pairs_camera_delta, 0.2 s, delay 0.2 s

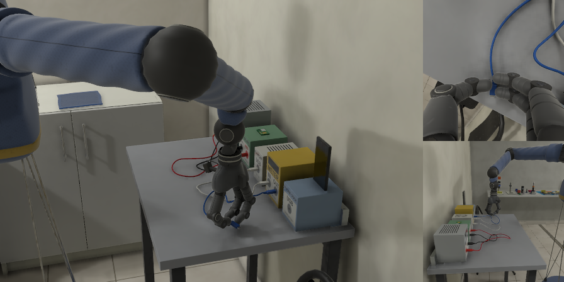R 51 216 1358, 2 92 38, 69 -29 66, 2, tips 0 -14 159, 15 7 159, -15 14 161. Camera 778, 0 -91 -41

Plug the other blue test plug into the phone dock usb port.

position x=+25 y=-41 z=-13 rotation rx=-0.5 ry=-16.1 rz=-7.6 grip=-2 thumb thumb_x=+0 thumb_y=+18 thumb_z=-12 index index_x=+0 index_y=-14 index_z=-9 middle middle_x=+0 middle_y=-20 middle_z=-11
